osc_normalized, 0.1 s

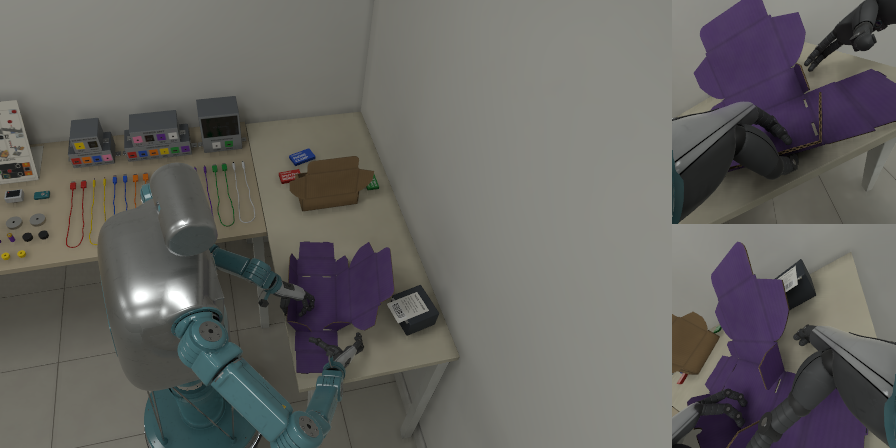R 441 -165 863, -5 96 -29, 92 -6 -38, 96, tips 16 -37 106, 21 130 107, 4 131 108. L 364 -30 820, -3 -26 -97, -100 9 1, 33, tips 16 -33 122, 21 -64 123, 5 -97 124. Base. Camera 60 -867 2387, 28 56 -78, 92 -38 6

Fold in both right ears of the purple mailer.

[0.000, 0.000, 0.000, 0.000, 0.000, 0.000, -1.00, 0.000, 0.000, 0.000, 0.000, 0.000, 0.000, 0.000, 0.000, 0.000, 0.000, 0.004, 0.017, 0.006, 0.010, -0.013, 0.96, 0.000, 0.000, 0.000, -0.003, 0.006, 0.001, 0.000, 0.008, 0.001, 0.000, 0.000, 0.000]
